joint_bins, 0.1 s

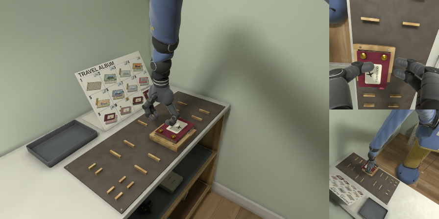R joints 127 23 143 107 16 15 164, 589 -708 100, 2 -5 -100, 95 -32 4, 49, tips 0 -36 162, 15 36 167, -15 36 167. Torso joints 746. Base. Camera 358 16 633, 24 -81 -53, -96 -28 0

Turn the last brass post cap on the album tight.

129 120 125 136 127 114 115 132 128 128 128 128 128 128 128 128 128 128 128 128 128
